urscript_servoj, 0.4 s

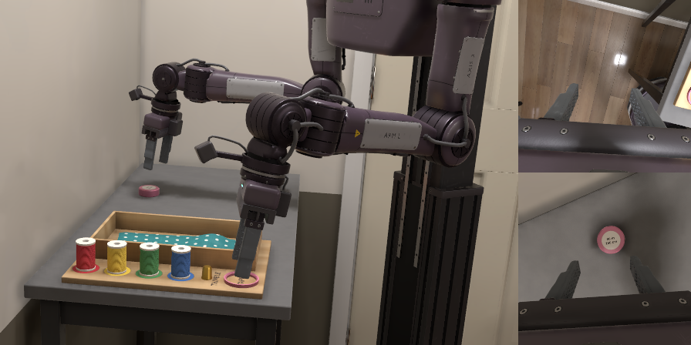R joints -6 -4 38 102 7 -86 2, 357 -466 92, 11 -11 -99, -73 -69 -1, 68. L joints -1 -2 10 103 -1 -90 -31, 481 278 137, 20 0 -98, -38 -92 -8, 70. Torso joints 870. Base. Camera 906 1139 522, -44 -86 -26, -89 45 6
servoj([-0.1089, -0.0744, 0.6598, 1.7845, 0.1155, -1.4999, 0.0370]) # right
rq_move(97) # right
servoj([-0.0175, -0.0355, 0.1699, 1.7960, -0.0213, -1.5709, -0.5490]) # left
rq_move(92) # left
set_torso([0.870])
set_base([0.000, 0.000, 0.0000])

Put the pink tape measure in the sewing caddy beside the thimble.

servoj([-0.0805, -0.0507, 0.6981, 1.7493, 0.1138, -1.5052, 0.0277]) # right
set_base([0.000, 0.000, 0.0002])
